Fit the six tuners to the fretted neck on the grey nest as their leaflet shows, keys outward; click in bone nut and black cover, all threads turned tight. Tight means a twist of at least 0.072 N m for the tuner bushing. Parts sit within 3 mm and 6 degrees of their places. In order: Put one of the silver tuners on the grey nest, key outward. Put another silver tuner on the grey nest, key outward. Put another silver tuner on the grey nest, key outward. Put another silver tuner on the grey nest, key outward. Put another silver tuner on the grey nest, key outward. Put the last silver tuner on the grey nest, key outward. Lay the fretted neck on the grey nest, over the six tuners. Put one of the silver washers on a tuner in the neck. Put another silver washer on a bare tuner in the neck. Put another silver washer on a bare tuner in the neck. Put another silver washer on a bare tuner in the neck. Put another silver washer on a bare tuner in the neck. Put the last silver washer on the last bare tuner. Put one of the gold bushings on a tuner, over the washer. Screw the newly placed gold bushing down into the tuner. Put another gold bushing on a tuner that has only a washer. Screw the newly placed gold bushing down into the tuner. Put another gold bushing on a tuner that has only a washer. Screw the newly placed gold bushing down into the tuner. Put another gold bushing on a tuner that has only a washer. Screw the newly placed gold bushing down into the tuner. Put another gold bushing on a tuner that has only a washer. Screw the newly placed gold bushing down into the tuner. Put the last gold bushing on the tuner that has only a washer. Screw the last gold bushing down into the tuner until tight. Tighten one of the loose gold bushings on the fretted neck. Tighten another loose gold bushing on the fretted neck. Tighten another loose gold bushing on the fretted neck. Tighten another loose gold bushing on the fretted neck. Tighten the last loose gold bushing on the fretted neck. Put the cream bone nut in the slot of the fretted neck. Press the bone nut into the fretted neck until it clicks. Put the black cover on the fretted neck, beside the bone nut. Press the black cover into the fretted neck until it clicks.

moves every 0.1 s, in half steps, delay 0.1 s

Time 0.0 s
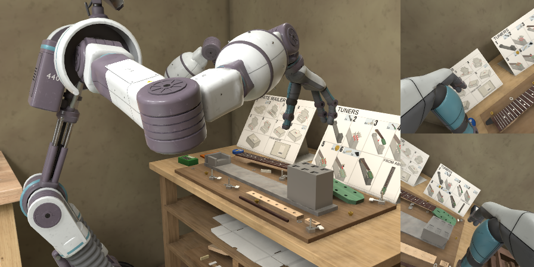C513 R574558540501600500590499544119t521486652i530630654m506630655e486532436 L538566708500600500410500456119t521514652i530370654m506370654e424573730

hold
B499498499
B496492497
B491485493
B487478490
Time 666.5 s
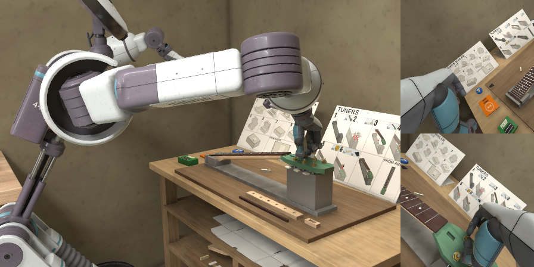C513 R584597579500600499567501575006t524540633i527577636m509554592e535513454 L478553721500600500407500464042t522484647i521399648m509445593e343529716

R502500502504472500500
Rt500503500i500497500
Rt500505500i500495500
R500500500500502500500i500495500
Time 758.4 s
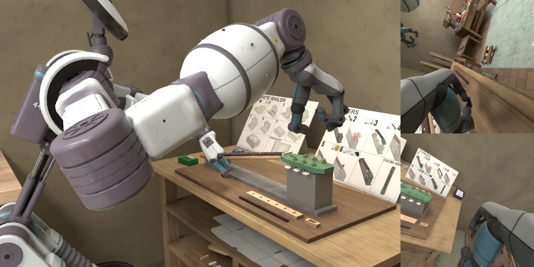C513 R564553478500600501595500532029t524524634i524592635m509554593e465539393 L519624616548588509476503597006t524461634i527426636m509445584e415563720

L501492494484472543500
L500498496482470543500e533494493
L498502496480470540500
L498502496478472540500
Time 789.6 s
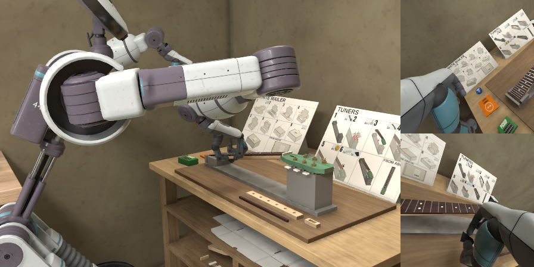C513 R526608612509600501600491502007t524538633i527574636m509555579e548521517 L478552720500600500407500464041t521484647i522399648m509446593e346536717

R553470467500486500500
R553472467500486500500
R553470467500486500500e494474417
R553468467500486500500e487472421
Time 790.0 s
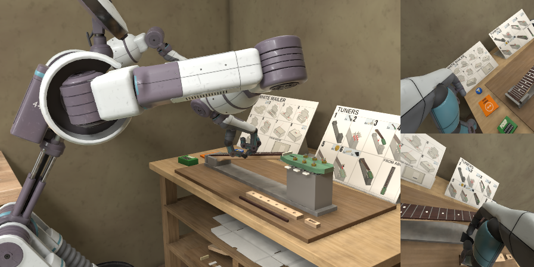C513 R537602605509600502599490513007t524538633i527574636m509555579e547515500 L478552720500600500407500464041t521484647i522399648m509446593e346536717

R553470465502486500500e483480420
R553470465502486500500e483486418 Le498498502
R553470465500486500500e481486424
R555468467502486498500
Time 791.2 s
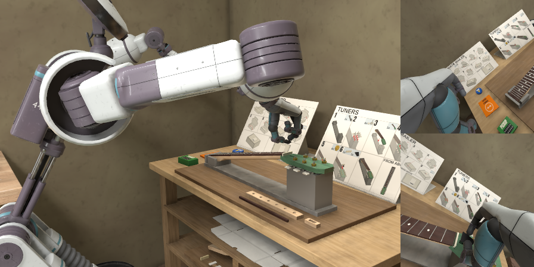C513 R570585584509599505590490543007t524538633i527574636m509555579e535508457 L478552720500600500407500464041t521484647i522399648m509446593e345537717

R511542493500496500500
R504542498502496500500 L500500500
R500536500
R500524500
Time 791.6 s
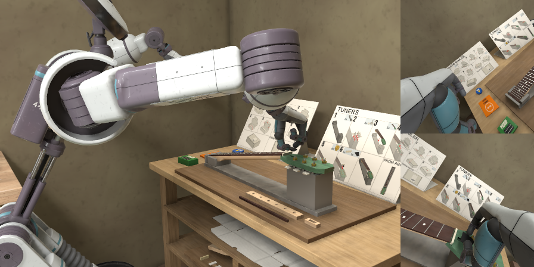C513 R573592582508600505588490546007t524538633i527574636m509555579e535512455 L478552720500600500407500464041t521484647i522399648m509446593e345536717

R498512500
hold
hold
hold
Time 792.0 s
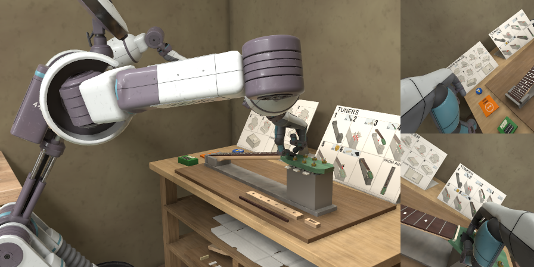C513 R573595582508599506588490546007t524538633i527574636m509555579e535514455 L478552720500600500407500464041t521484647i522399648m509446593e345536717

R505502511500496500500e503494508
R509502517500494500500t501505499e506494519
R507500515
R504498504500498500500
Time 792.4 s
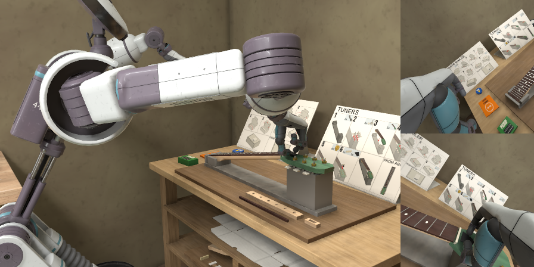C513 R574595584508600506587490549007t524538633i527574636m509555579e536514457 L478552720500600500407500464041t521484647i522399648m509446593e345537717

R500498500
hold
hold
hold
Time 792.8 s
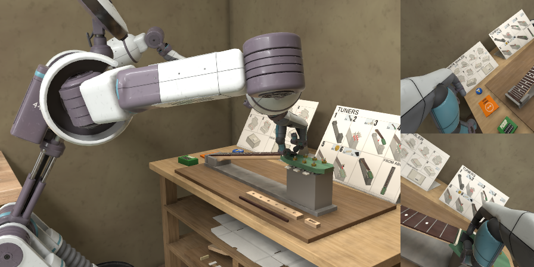C513 R574595584508599506587490549007t524538634i527574636m509555579e536513457 L478552720500600500407500464041t521484647i522399648m509446593e345537717

R500502500498500500500
R500504498496498502500
R500504498496498502500
R500504500
R500504500
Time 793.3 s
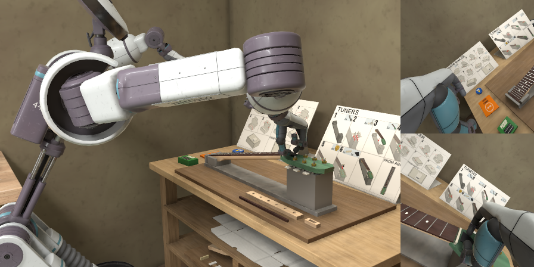C513 R574596584507600504586492550007t524538634i527574636m509555579e536513458 L478552720500600500407500464041t521484647i522399648m509446593e345537717

R500504500
R500504500
R500504500
R500504500
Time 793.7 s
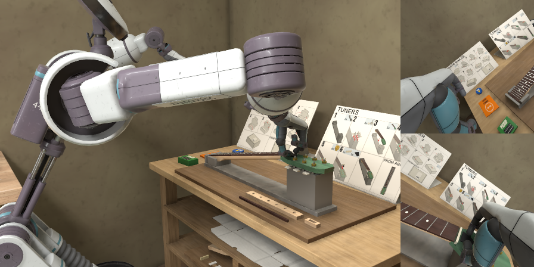C513 R574597584507600504586492550007t525538634i527574636m509555579e536513458 L478552720500600500407500464041t521484647i522399648m509446593e345537717

R500504500
R500504500
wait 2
R500502500
R502500502
hold
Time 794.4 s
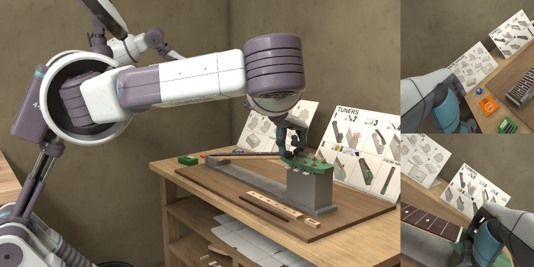C513 R574597584507600504586492550007t525538634i527574636m509555579e537514458 L478552720500600500407500464041t521484647i522399648m509446593e345537717

R502500502
hold
R500500502
hold
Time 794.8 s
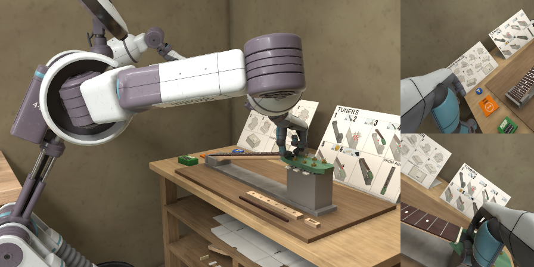C513 R575597584507600504586492550007t524537634i527573636m509555579e537514458 L478552720500600500407500464041t521484647i522399648m509446593e345537717

R498500502
R498500500
hold
R500500498
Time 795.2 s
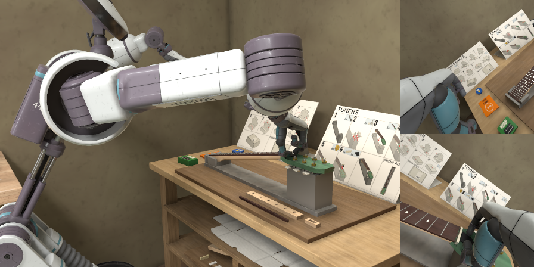C513 R574597585507600504586492550007t524537634i527573636m509555579e537514458 L478552720500600500407500464041t521484647i522399648m509446593e345537717

hold
R502500498
R502500500
R502500502
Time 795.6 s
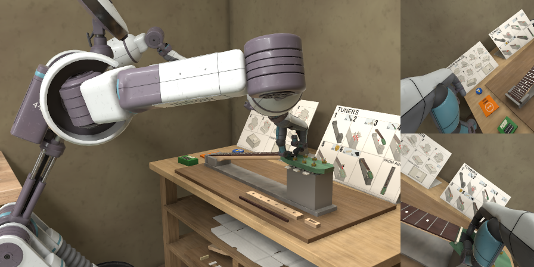C513 R575597584507600504586492550007t524537634i527573636m509555579e537514458 L478552720500600500407500464041t521484647i522399648m509446593e345537717

hold
hold
R500500500
R500502500
R500504500
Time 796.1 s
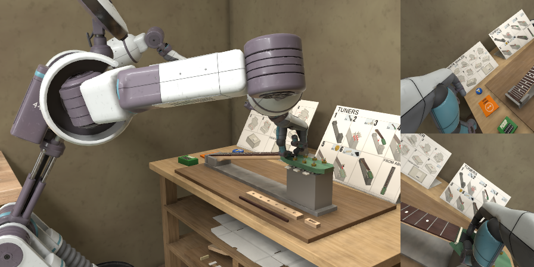C513 R575597584507600504586492550007t525537634i527573636m509555579e537514458 L478552720500600500407500464041t521484647i522399648m509446593e345537717

hold
hold
R500502500500502500500t500502499i500498499
Rt500499500i500499500
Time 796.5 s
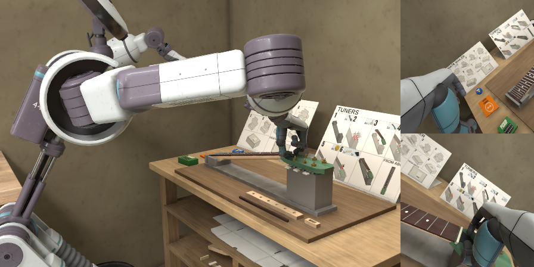C513 R575597584507600504586492550007t525537634i527573636m509555579e537514458 L478552720500600500407500464041t521484647i522399648m509446593e345537717

Ri500501500
R500500500500498500500t500499500
R500498500t500498500i500502500
R500494500t500497500i499505500m500499503
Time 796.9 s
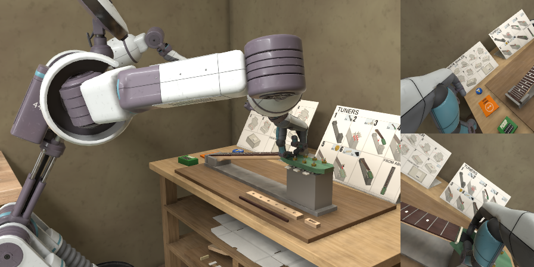C513 R575597584507600504586492550008t524536634i527574636m509555579e537514458 L478552720500600500407500464041t521484647i522399648m509446593e345537717

R500492500t500497500i499507500m500500507
R500494500t500503500i501497500m500499514e500492504
R498496500500502500500t500506500i501495500m500500511e500490504
Ri501494500
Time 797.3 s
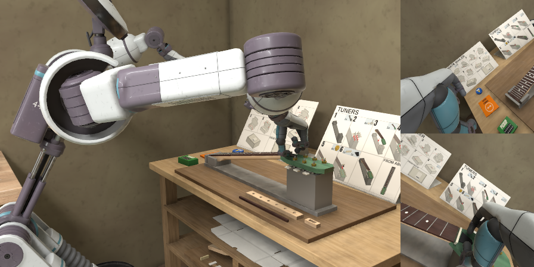C513 R575596584507600504586492550009t524536634i527576636m509554590e536513458 L478552720500600500407500464041t521484647i522399648m509446593e345536717

Rt500504500
R500498500500498500500t500503500
Rt500503500
R500506498t500500499i500499499 L500500500
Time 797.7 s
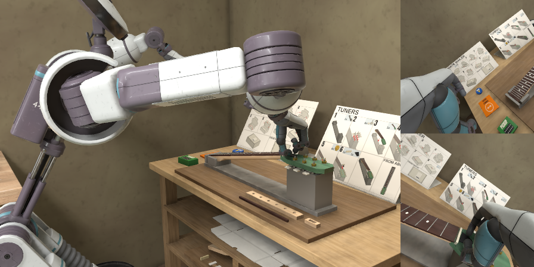C513 R574596584507600504586492550002t524541634i527573636m509555593e536513458 L478552720500600500407500464041t521484647i522399648m509446593e345536717

R500508500t500502498i500497498m500500498
R500510500t500502500i499500500m499500500
R500508500i500501501m500500501
R500512500t500499501i500501501m500500501
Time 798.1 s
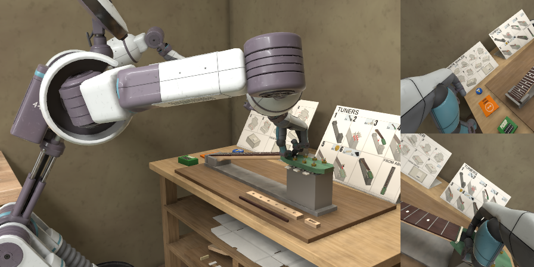C513 R574597584507600504586492550000t524543632i527571634m508554592e537513458 L478552720500600500407500464041t521484647i522399648m509446593e345536717

R502516500t500501500i500499500m500500499
R502518500t500502499i500498499m500499496
R502522500t500502500i500498500
R500524500m500500496
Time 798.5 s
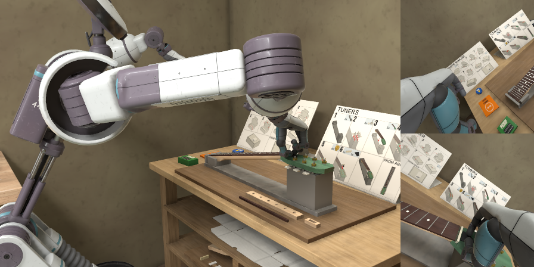C513 R574598584507600504586492550000t524544631i527570633m508554590e537514458 L478552720500600500407500464041t521484647i522399648m509446593e345536717

Rm500500496
R502520500m500500496
Rm500500496
Rm500500496
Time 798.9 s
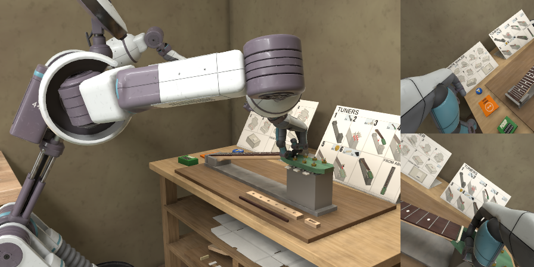C513 R574598584507600504586491550000t524545631i528570633m508554585e537514458 L478552720500600500407500464041t521484647i522399648m509446593e345536717

hold
R502514500m500501497
R502506500
R502500500m500501499
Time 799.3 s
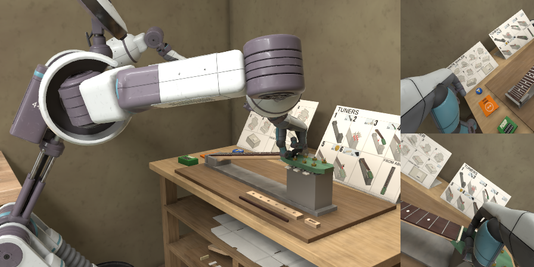C513 R574598584507600504586492550000t524545631i528569633m509555581e537514458 L478552720500600500407500464041t521484647i522399648m509446593e345536717

R502494500m500500501
R502492500t501498501i500503501m500500503
R500490500t500493501i499508501m500500507
R500494502t500491501i499511501m500500508e500492502
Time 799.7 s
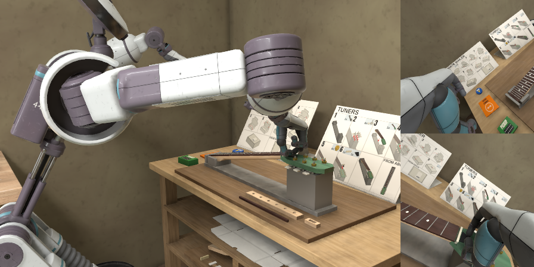C513 R574597584507600504586492550000t524544632i527571635m509555583e537514458 L478552720500600500407500464041t521484647i522399648m509446593e345536717

R502498502i499508500m500500508e500492502
R504502502t500496500i499504500m500500506
R502508500
Rm500500501
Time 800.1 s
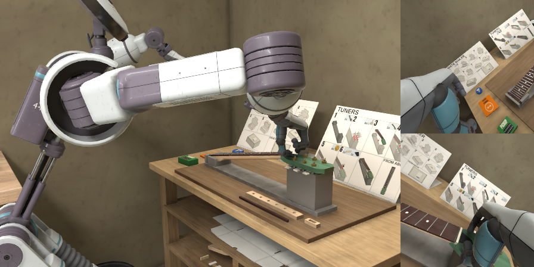C513 R575596585507600504586492550011t524536633i526581635m509555593e537513458 L478552720500600500407500464041t521484647i522399648m509446593e346537717

R498508500
hold
R500502500t500503500i500497500
Rt500505500i501495500
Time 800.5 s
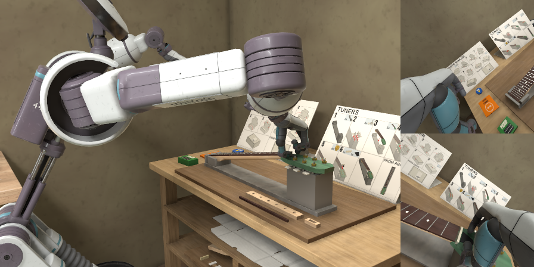C513 R574597585507600504586492550012t524536633i526581635m509555593e537514458 L478552720500600500407500464041t521484647i522399648m509446593e346537717

hold
Rt500499500i500495500
R502502500i500495500
Ri500495500
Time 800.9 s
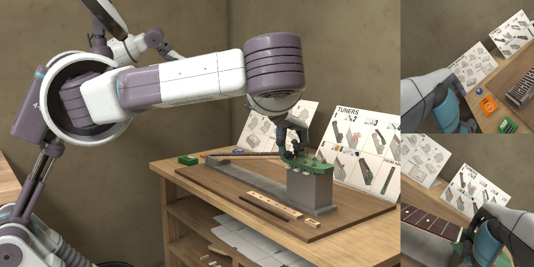C513 R574597584507600504586492550007t524537633i527575635m509555593e537513458 L478552720500600500407500464041t521484647i522399648m509446593e346537717

Rt500499500i500495500
Rt500502499i500499499m500500499
Rt500504499i500499498m500500496
Rt501505499i501497498
